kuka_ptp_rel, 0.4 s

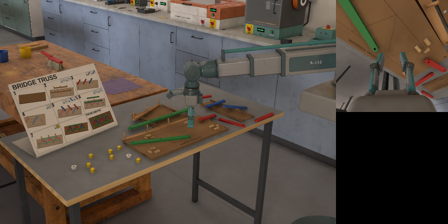R joints -51 84 104 111 0 -84 6, 475 518 63, 0 -1 -100, 70 -71 0, 40. Torso joints 671. Base. Camera -704 1674 790, 70 -61 -38, -65 -76 1

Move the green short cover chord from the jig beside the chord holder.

PTP_REL {A1 -3.44, A2 0.60, A3 42.0, A4 41.8, A5 0.21, A6 -0.69, A7 -9.78}
